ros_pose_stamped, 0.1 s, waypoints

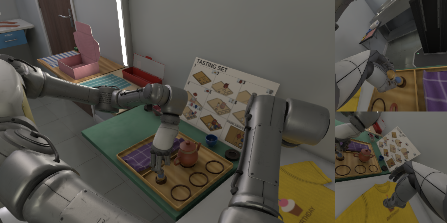R 625 -358 212, 1 1 -100, 59 81 1, 65, tips 12 11 134, 26 91 135, 7 92 135, -11 43 71. L 455 -98 78, -1 -1 -100, 75 66 -2, 23, tips 15 -30 134, 26 -69 135, 7 -69 135, -11 -47 60. Base. Camera 144 -686 698, 43 74 -52, 86 -52 -2
right_pose: {position: {x: 0.6248, y: -0.3580, z: 0.2118}, orientation: {x: 0.309, y: 0.951, z: 0.008, w: 0.000}}
right_gripper: {position: 0.0645}
right_thumb: {thumb_x: 0.0121, thumb_y: 0.0109, thumb_z: 0.1340}
right_index: {index_x: 0.0256, index_y: 0.0914, index_z: 0.1354}
right_middle: {middle_x: 0.0066, middle_y: 0.0918, middle_z: 0.1350}
right_ring: {ring_x: -0.0107, ring_y: 0.0433, ring_z: 0.0714}
left_pose: {position: {x: 0.4553, y: -0.0977, z: 0.0785}, orientation: {x: -0.413, y: -0.911, z: 0.008, w: 0.004}}
left_gripper: {position: 0.0227}
left_thumb: {thumb_x: 0.0152, thumb_y: -0.0302, thumb_z: 0.1340}
left_index: {index_x: 0.0262, index_y: -0.0692, index_z: 0.1352}
left_middle: {middle_x: 0.0068, middle_y: -0.0689, middle_z: 0.1350}
left_ring: {ring_x: -0.0107, ring_y: -0.0470, ring_z: 0.0603}
base: {forward: 0.0000, left: 0.0000, turn_left: 0.000}

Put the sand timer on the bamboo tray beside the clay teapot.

right_pose: {position: {x: 0.6255, y: -0.3575, z: 0.2125}, orientation: {x: 0.306, y: 0.952, z: 0.011, w: 0.001}}
right_thumb: {thumb_x: 0.0122, thumb_y: 0.0109, thumb_z: 0.1340}
right_index: {index_x: 0.0255, index_y: 0.0918, index_z: 0.1354}
right_ring: {ring_x: -0.0107, ring_y: 0.0432, ring_z: 0.0714}
left_pose: {position: {x: 0.4553, y: -0.0977, z: 0.0645}, orientation: {x: -0.410, y: -0.912, z: 0.008, w: 0.005}}
left_gripper: {position: 0.0083}
left_thumb: {thumb_x: 0.0162, thumb_y: -0.0415, thumb_z: 0.1314}
left_index: {index_x: 0.0251, index_y: -0.0633, index_z: 0.1335}
left_middle: {middle_x: 0.0066, middle_y: -0.0645, middle_z: 0.1333}
left_ring: {ring_x: -0.0106, ring_y: -0.0464, ring_z: 0.0604}
base: {forward: -0.0002, left: 0.0003, turn_left: 0.000}
